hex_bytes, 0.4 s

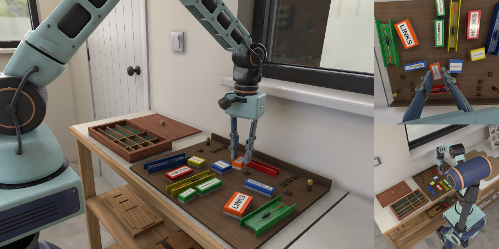R 162 346 717, 1 100 -1, -80 1 60, 28. Base. Camera 433, 0 34 94, 100 -1 0

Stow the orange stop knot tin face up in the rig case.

89FB807087F37F0511DDD800800800
